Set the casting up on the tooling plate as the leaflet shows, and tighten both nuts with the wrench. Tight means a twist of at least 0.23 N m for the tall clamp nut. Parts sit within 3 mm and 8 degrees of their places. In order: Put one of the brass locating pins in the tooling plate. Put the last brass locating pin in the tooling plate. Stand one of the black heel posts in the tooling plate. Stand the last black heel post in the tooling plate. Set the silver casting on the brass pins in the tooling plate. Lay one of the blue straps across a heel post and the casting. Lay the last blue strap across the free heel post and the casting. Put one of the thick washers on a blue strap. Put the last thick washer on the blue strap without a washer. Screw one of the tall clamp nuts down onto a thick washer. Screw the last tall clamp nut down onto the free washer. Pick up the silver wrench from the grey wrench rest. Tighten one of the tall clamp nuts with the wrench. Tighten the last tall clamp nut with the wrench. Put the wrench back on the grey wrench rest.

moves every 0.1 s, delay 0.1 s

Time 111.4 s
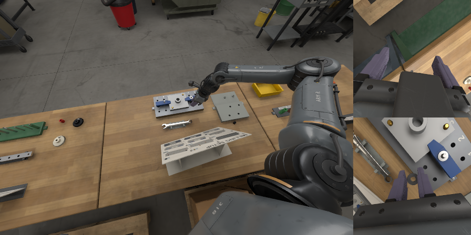C563 R520667362468594509528500596025e602572329 L384667185466594506419468550094e483652160 E459563

R446499511500489500500
R446499512500490500500
R446500511500490501500
R448500511501490501500
R452501510501491501500
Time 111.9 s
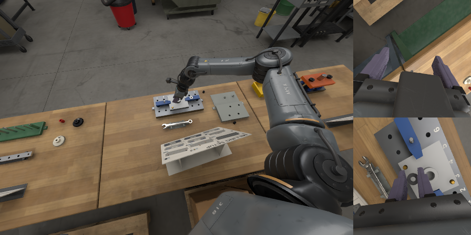C563 R493666368467594502509501600025e578572336 L384667185466594506419468550094e482652160 E459563

R462505508500493501500
R474509506500495500500
R488512503501497500500
R497512501
R502508500
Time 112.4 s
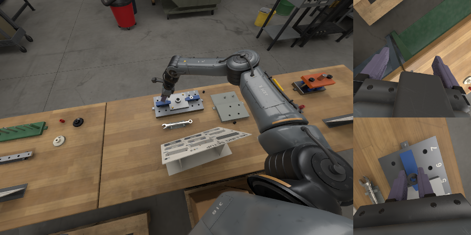C563 R475670372466594499497500600025e558575337 L384667185466594506419468550094e483652160 E459563

R501503500
hold
hold
hold
R500502500
R500504500499500500500
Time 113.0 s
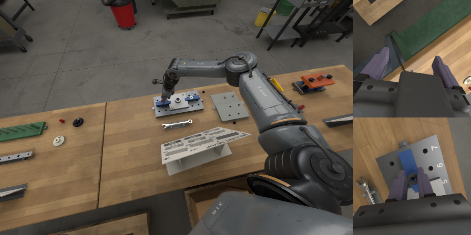C563 R475672372466594499497500600025e557576336 L384667185466594506419468550094e482652160 E459563

R500506500
R500506500
R500505500
R500505500
R500505500
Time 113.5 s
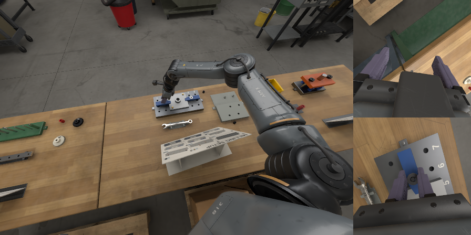C563 R475675372466594498497501600025e556578336 L384667185466594506419468550094e482652160 E459563

R500506500
R500506500
R500505500
hold
hold
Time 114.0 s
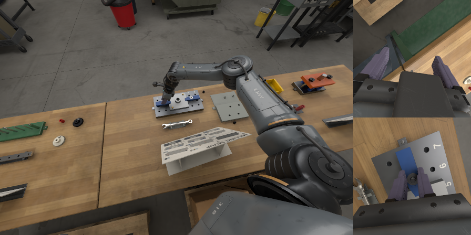C563 R475678372466594498497501600025e555579336 L384667185466594506419468550094e482652160 E459563

R500500500500500500514
hold
hold
hold
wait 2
R500498500
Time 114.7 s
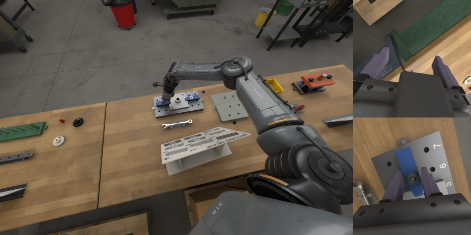C563 R475678372466594498497501600039e555579336 L384667185466594506419468550094e482652160 E459563

R503489502
R509478505500500499500
R523475511501498496500
R538479518501497494500
R547487522501497493500
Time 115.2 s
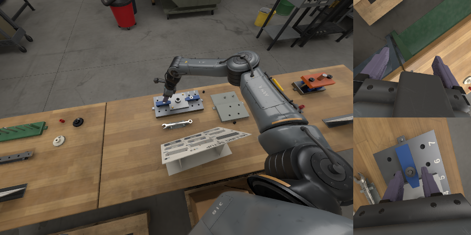C563 R480670375468595499496500600039e560574337 L384667185466594506419468550094e483652160 E459563

R551494524501497493500
R550499524501496493500e511491500
R550501525501496492500e505492500
R551502525501496492500
R551503524501496492500
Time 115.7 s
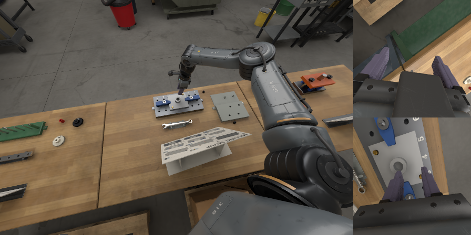C563 R508666388481598499489499599039e567568337 L384667185466594506419468550094e482652160 E459563

R551505524501496492500
R549506524501497493500
R543507521500497493500
R536508517500497494500
R526507513501498496500e492513500
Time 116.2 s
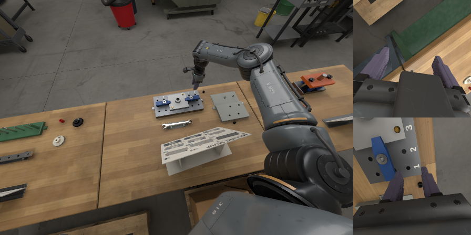C563 R535669401495600499482500598039e566570337 L385667185466594506419468550094e482652160 E459563

R518505509501499497500e494512499
R509503504e496505501
R502501501
hold
R500500500
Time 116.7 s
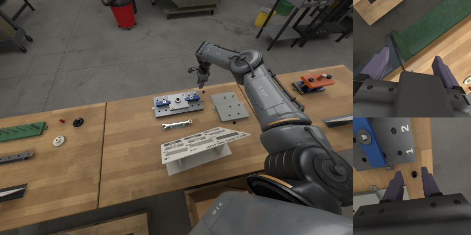C563 R543672405500600500480500598039e563574337 L384668185466594506419468550094e483652160 E459563

B500499500
B496492500
B489481500
B485473500
B486474500
B492485500
